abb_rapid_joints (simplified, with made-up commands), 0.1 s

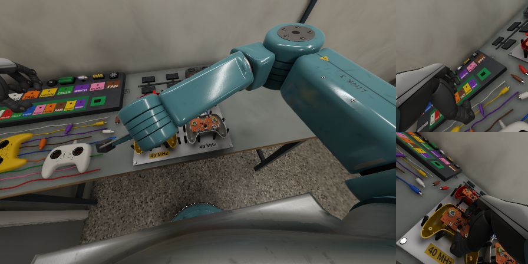R joints 104 3 -95 117 50 -96 115, 428 78 40, -1 11 -99, 100 2 0, 29, tips 14 16 107, 16 77 108, 6 43 71. L joints 115 79 -86 119 74 -73 42, 528 361 142, 0 0 -100, -100 0 0, 28, tips 16 -17 107, 16 -77 108, 6 -43 74. Torso joints 167. Base. Camera 198 -13 401, 50 -10 -86, -19 -98 0
T_ROB_R: MoveAbsJ [103.5,2.6,-94.8,117.4,50.2,-96.2,115.1], v10, fine, tool0;
T_ROB_R: g_MoveTo 28.9;
T_ROB_R: Set_thumb [14.2,15.9,107.1];
T_ROB_R: Set_index [16.0,76.7,108.1];
T_ROB_R: Set_middle [6.1,43.1,70.8];
T_ROB_L: MoveAbsJ [115.1,78.9,-85.8,118.7,73.9,-73.2,42.2], v10, fine, tool0;
T_ROB_L: g_MoveTo 28.5;
T_ROB_L: Set_thumb [16.2,-16.8,106.6];
T_ROB_L: Set_index [15.9,-77.1,108.0];
T_ROB_L: Set_middle [6.2,-43.4,73.9];
Set_torso [166.6];
Set_base [0.0,0.0,0.0];

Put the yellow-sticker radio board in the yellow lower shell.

T_ROB_R: MoveAbsJ [104.0,2.6,-94.1,117.7,50.8,-96.7,114.9], v30, fine, tool0;
T_ROB_R: g_MoveTo 30.6;
T_ROB_R: Set_thumb [15.9,13.6,106.6];
T_ROB_R: Set_index [16.0,76.5,107.1];
T_ROB_R: Set_middle [6.1,43.5,73.9];
T_ROB_L: g_MoveTo 28.3;
T_ROB_L: Set_thumb [15.8,-16.5,106.3];
T_ROB_L: Set_index [15.6,-76.9,107.9];
T_ROB_L: Set_middle [6.2,-43.4,74.0];
